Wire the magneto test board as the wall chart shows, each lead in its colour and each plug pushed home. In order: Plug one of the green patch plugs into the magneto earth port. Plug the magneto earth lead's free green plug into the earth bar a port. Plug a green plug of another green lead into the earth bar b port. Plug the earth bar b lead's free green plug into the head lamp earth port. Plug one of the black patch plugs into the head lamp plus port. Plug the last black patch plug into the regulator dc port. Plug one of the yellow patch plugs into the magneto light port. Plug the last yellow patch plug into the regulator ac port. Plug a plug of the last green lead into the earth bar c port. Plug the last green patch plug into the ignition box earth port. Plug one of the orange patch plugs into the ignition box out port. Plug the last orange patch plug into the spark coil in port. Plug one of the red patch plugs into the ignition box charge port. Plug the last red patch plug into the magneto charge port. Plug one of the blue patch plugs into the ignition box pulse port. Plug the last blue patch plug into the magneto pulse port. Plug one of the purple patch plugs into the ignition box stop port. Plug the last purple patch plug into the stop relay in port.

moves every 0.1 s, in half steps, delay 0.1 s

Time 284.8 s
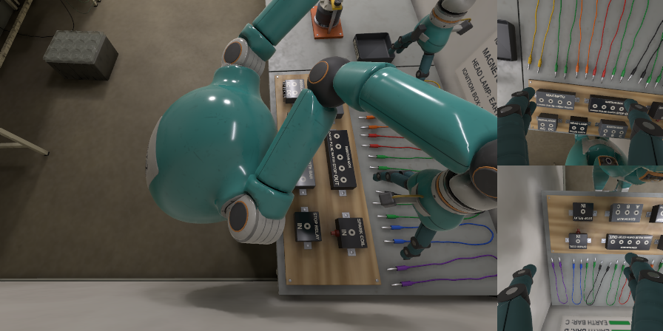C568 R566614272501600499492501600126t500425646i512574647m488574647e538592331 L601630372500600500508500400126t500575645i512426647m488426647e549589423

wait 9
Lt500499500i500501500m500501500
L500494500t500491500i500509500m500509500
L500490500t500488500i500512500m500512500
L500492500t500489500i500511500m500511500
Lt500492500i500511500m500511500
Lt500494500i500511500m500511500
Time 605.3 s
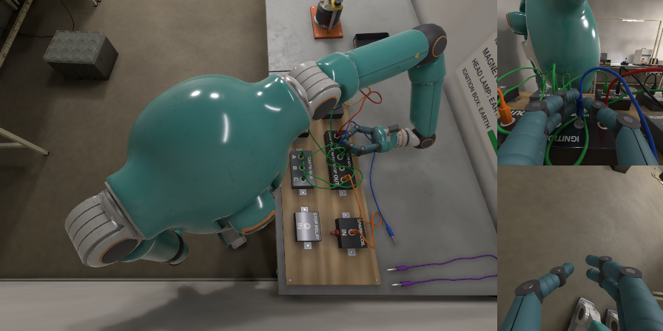C568 R394803285466575557542458580017t500482645i512516646m488516646e432687260 L572674341400503499499502600004t500511645i512491646m488489647e602611374

L500504500m500515494
L500506500
hold
L498504501
L498506501
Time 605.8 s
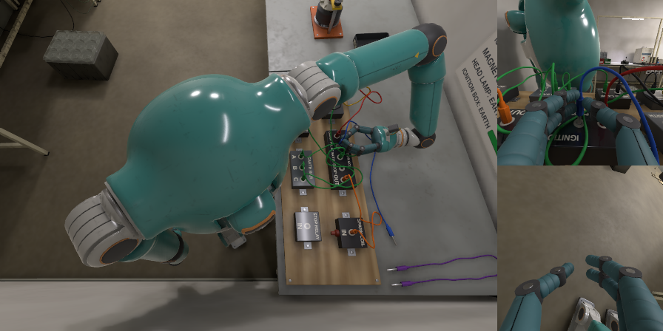C568 R394803285466575557542458580017t500482645i512516646m488516646e432687260 L572675341400503499499503600004t500511645i512491646m488489647e602611374

hold
hold
L503504501
hold
L500502500
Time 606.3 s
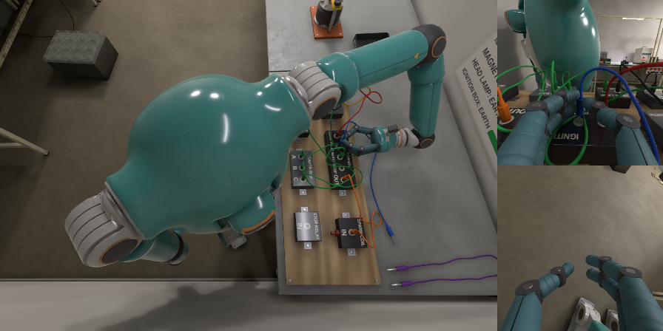C568 R394803285466575557542458580017t500482645i512516646m488516646e432687260 L572675341400503499499503600004t500511645i512491646m488489647e602612373

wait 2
Lt500488494i500509495m500510495
Lt500497499i500500499m500503498
Lt500504500i500494500m500497499
Lt500505501i500494501m500497500
Lt500505501i500495501m500497500
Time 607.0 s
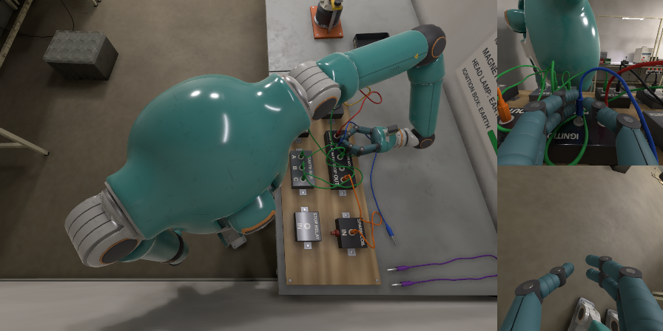C568 R394803285466575557542458580017t500482645i512516646m488516646e432687260 L572676341400503499499503600009t500513645i512488646m488486646e602612373

L500498500499500498500i500498500
L496490500498500487500t500501500m500499500
L494484501500500478500t500495500i500505500m500504500
L496490502501500484500m500505500
L500500500t500495500i500505500m500505500
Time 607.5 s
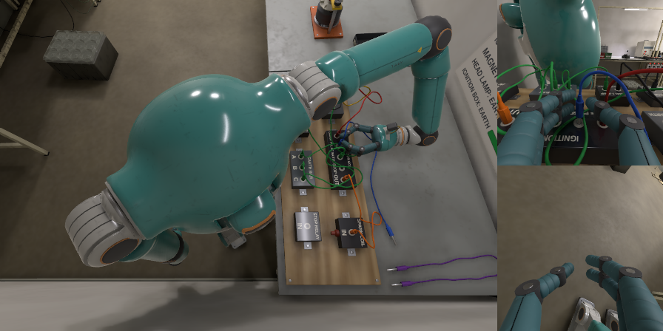C568 R394803285466575557542458580017t500482645i512516646m488516646e432687260 L571674341401512499499503600013t500516646i512486647m488485647e601605374

L502504499t500499500i500506500m500500499
L500504500i500505500
Lt500492497i500505498m500507498
L500502500t500478489i500515492m500517494
L500504500t500467479i500524485m500526487
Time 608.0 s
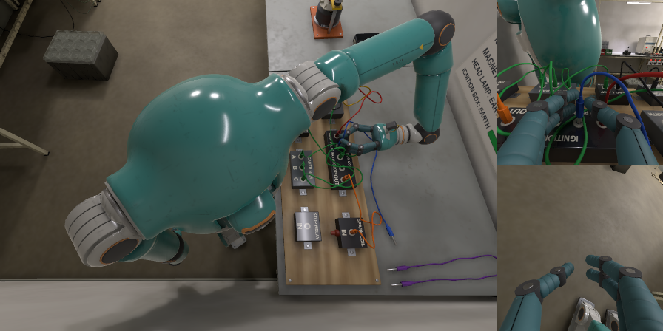C568 R394803285466575557542458580017t500482645i512516646m488516646e432687260 L571674341401514499499503600006t500513646i512491647m488488646e601604374

L500508500t500465476i500527484m500529485
L500512500
L500516500m500528485
L500520500
L498522501t500467478
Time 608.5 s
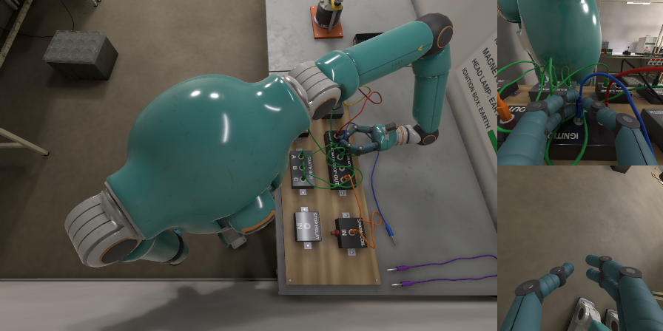C568 R394803285466575557542458580017t500482645i512516646m488516646e431687260 L571676341401513499499503600004t500511644i512491646m488488646e601607374

L498520501
L501518502
L501518502
L500516500
hold
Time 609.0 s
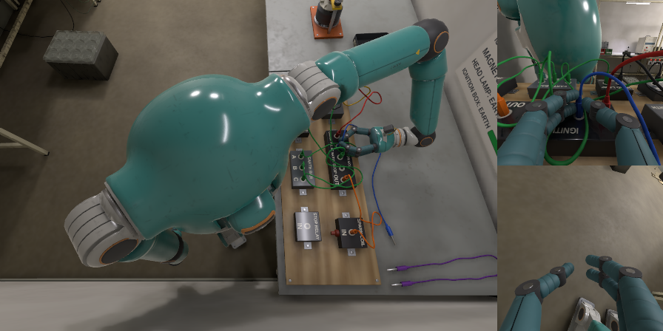C568 R394803285466575557542458580017t500482645i512516646m488516646e431687260 L571678341401513499499503600004t500510644i512491647m488488646e601609374

hold
L501506502t500470481i500525486m500526487
L501500502t500483491i500513493m500514494
L507498501t500500499i500498499m500501499
L516494501t500507501i500493500m500496500
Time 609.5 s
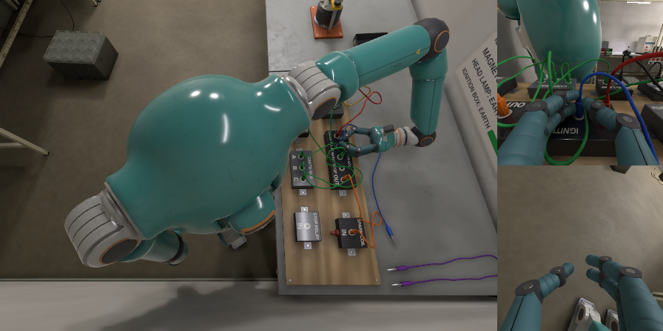C568 R394803285466575557542458580017t500482645i512516646m488516646e432687260 L571678341401514499499503600005t500511644i512490647m488488646e601608374

L532484497t500507501i500493500m500496500
L544472493498500496500
L543462487488504486500i500498500m500498500
L536454479478506475500t500501500
L531452468471508465500t500499500
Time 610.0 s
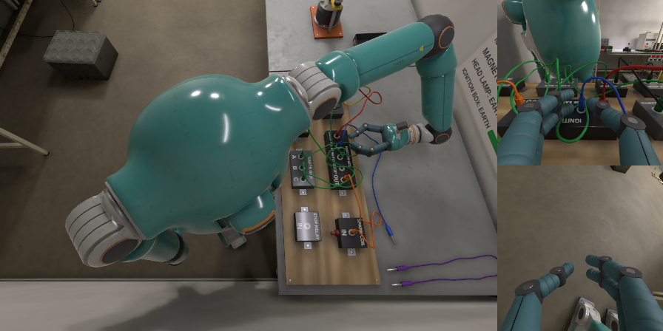C568 R394803285466575557542458580017t500482645i512516646m488516646e432687260 L581672339402521499501509600017t500518645i512483646m488483646e602600373

L527454461467512461500t500499500
L523458457467514461500
L521462453468516460500
L520466447470520459500
L518472443471520461500
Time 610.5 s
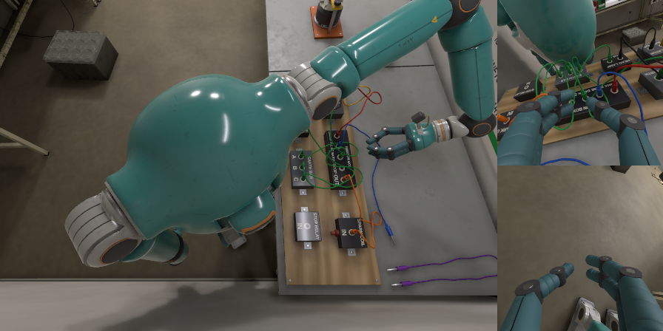C568 R394803285466575557542458580017t500482645i512516646m488516646e432687260 L587662330414551499519532593017t500517645i512483646m488483646e599583372

L519476441473522460500
L517480437476524461500
L516486434478526462500
L516492434478528462500
L515496432481528463500
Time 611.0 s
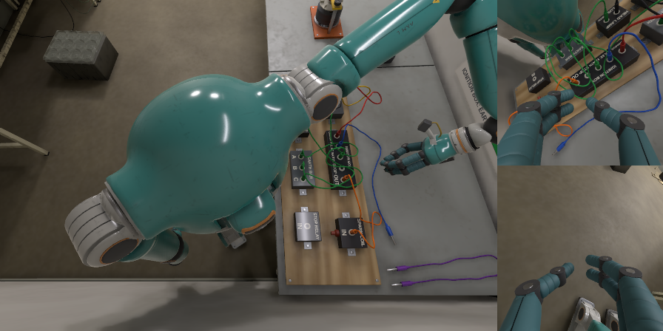C568 R394803285466575557542458580017t500482645i512516646m488516646e432687260 L593656311442581500556540573016t500517645i512483646m488483646e596576371

L516502429484530463500
L516508427486530464500e535566480
L516516427489530465500e538572465
L515524427491530464500e537576454
L515536427493528465500e534580444
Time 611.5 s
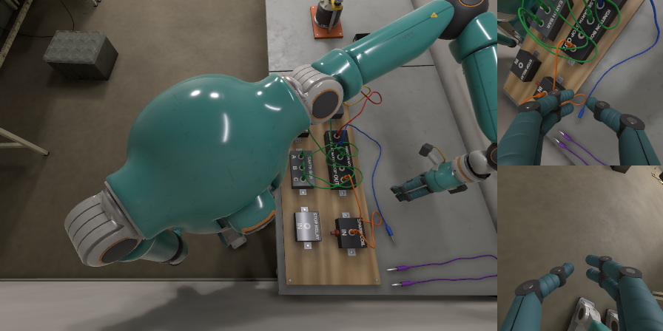C568 R394803285466575557542458580017t500482645i512516646m488516646e431687260 L598659292473596500584524548016t500517645i512483646m488483646e605593364

Re498500501 L516546429496528466500
L515558436498526470500
L510568450497520477500
L509572464499512485500
L506566481
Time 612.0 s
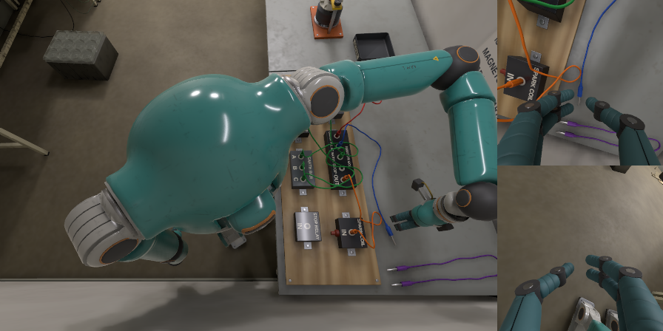C568 R394803285466575557542458580017t500482645i512516646m488516646e431687260 L601672276497600500596503528016t500517645i512483646m488483646e610609351

L503554492499502498500
L501532497
hold
hold
hold
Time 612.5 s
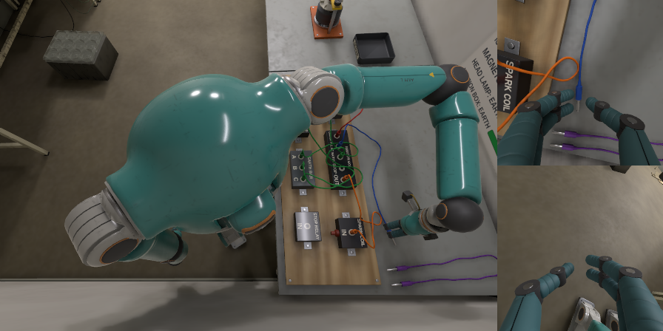C568 R394803285466575557542458580017t500482645i512516646m488516646e431687260 L602683273500600500597500526016t500517645i512483646m488483646e610616347

L498530496
L496556493500502500500
L497552495
L501532497
L500518500
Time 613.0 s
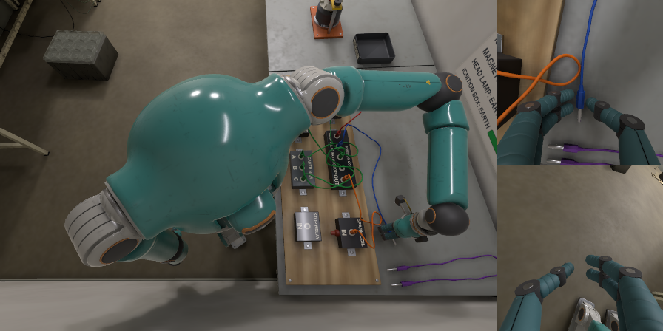C568 R394803285466575557542458580017t500482645i512516646m488516646e431687260 L602693272500600500597500525016t500517645i512483646m488483646e609622346

L498510501
L498506505
L498506510
L497506515
L495506516i500500501m500500501
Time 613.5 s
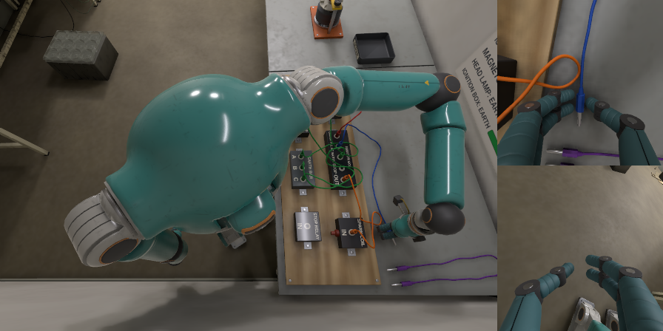C568 R394803285466575557542458580017t500482645i512516646m488516646e431687260 L602693273500600499597500525015t500516645i512484646m488484646e609622347

Lt500501501
L499508503t500497501i500502501m500503501
L499512503t500496500i500504500m500504500
L499516503t500495500i500505500m500505500
Lt500494500i500505500m500505500
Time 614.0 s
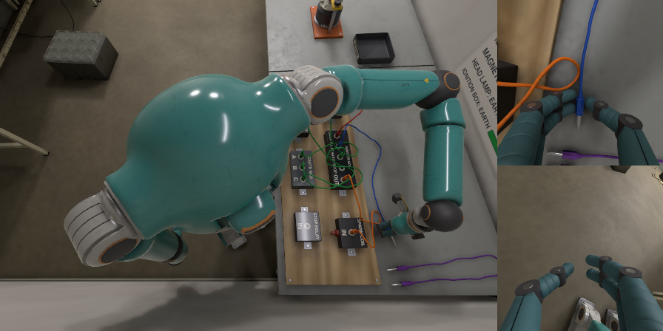C568 R394803285466575557542458580017t500482645i512516646m488516646e431687260 L601693274501600499597499525012t500515646i512487646m488486647e609621348

Li500504500m500505500
Lt500500499i500505500m500499500
Lt500494498i500503499m500504499
Lt500485493i500510495m500511495
Lt500475488i500516492m500517492
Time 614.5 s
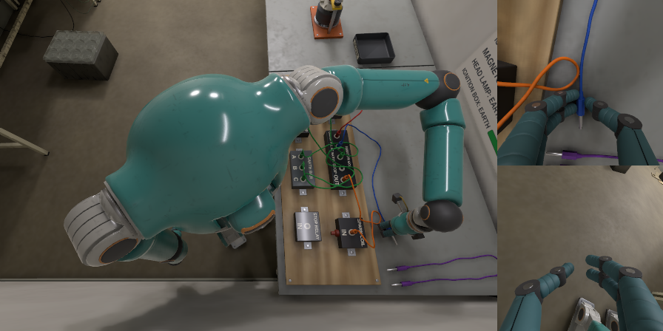C568 R393803285466575557542458580017t500482645i512516646m488516646e431687260 L602693274501600499597499525007t500514646i512491646m488489646e609621348

L496514502t500475487i500516492m500518492
L496508502t500479490i500514494m500515494
L496500502t500481491i500512494m500514494
L496488502t500483492i500511495m500512495
L496472502i500510495
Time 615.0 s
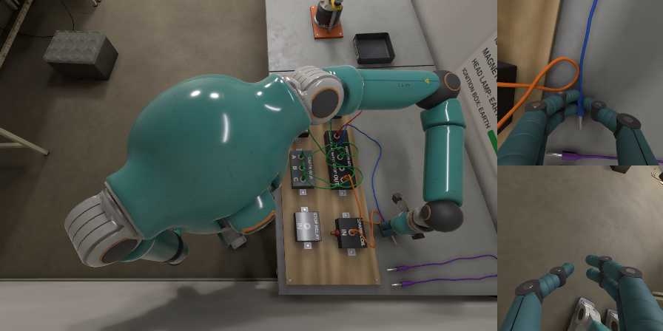C568 R394803285466575557542458580017t500482645i512516646m488516646e431687260 L601693274500600500597500525004t500512645i512491646m488489646e609621348

L496448506t500484493m500512495
L497432513501498502500t500485494i500510496m500511496
L494420523500494509500
L490414539502486517500t500486494i500510496
L489416553503480523500
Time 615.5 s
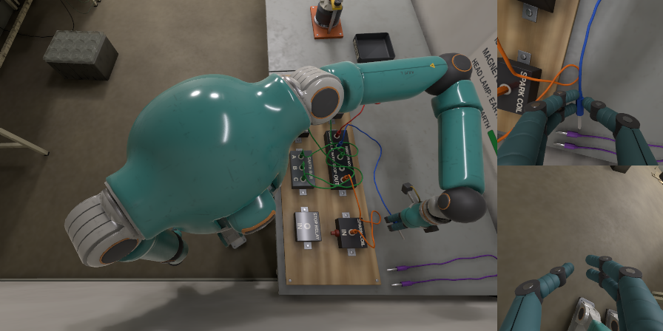C568 R394803285466575557542458580017t500482645i512516646m488516646e431687260 L600674279494600500595506530005t500512645i512491646m488488647e609609354

L487426563503478528500
L486434570504476529500i500510496
L484444573505476531500
L483452576507476532500
L482458579508474534500
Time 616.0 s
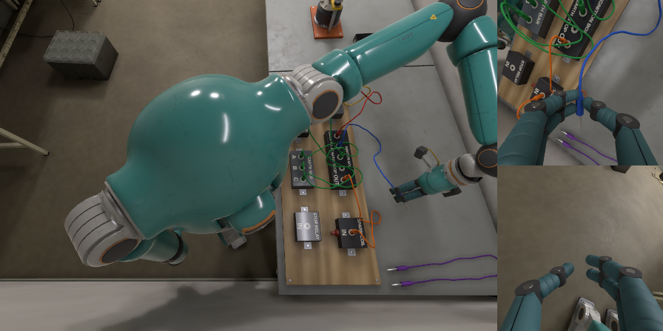C568 R394803285466575557542458581017t500482645i512516646m488516646e431687260 L595657299468595500582528550005t500512645i512491646m488488647e600582370

L481466582510474533500e444402522
L482468583510474533500e447422516
L482474583513476534500e457444508
Re502500499 L480480589515478535500
L480486589517478534500
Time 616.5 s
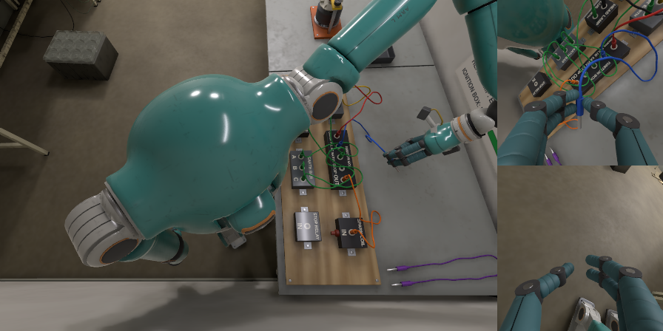C568 R394803285466575557542458580017t500482645i512516646m488516646e432687260 L590649319443582499559542569005t500512645i512491646m488488647e588564373

L479488587519480533500
L480494589519482533500
L478498590519482533500
L478502590522484534500
L479506591524486533500
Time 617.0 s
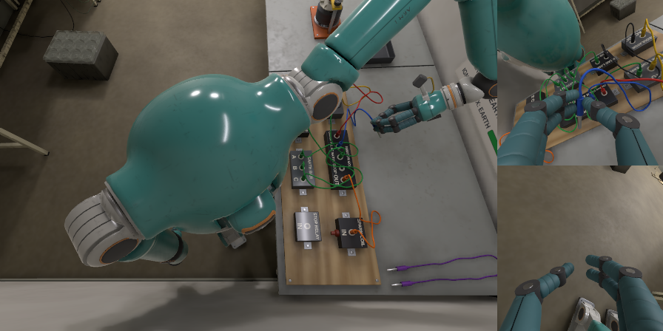C568 R394803285466575557542458580017t500482645i512516646m488516646e431687260 L584646343421561498531543585005t500512645i512491646m488488647e584559374

L479510591524486533500
L478512590524488533500
L478516590525490532500
L478522590524492530500
L478528590524494530500
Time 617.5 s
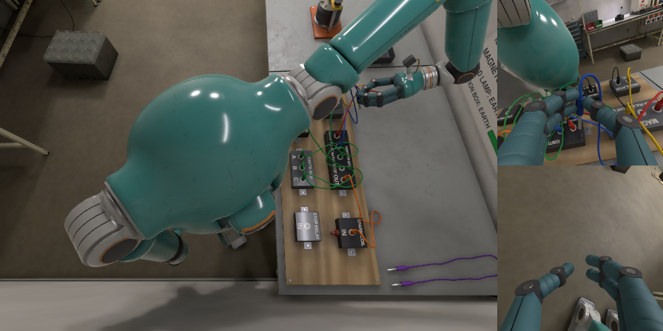C568 R394803285466575557542458580017t500482645i512516646m488516646e431687260 L578649368406535498509529595005t500512645i512491646m488488647e589566374

L478532590524494530500
L479538587523496528500
L479544582521498528500
L481544568518500522500
L486542556515500517500
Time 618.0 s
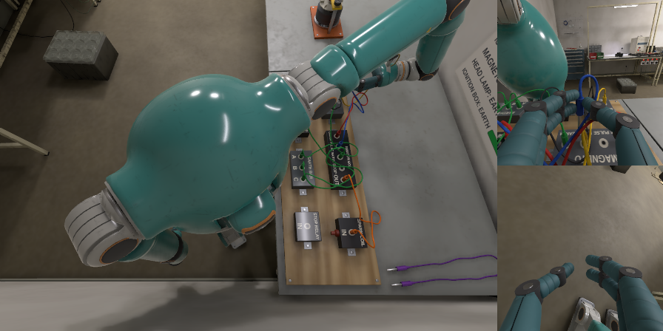C568 R394803285466575557542458580017t500482645i512516646m488516646e431687260 L572660393400507498498507600005t500511645i512491646m488488647e597590378

L490536541
L491532531504502503500
L495518516
L498506505500500500500
hold
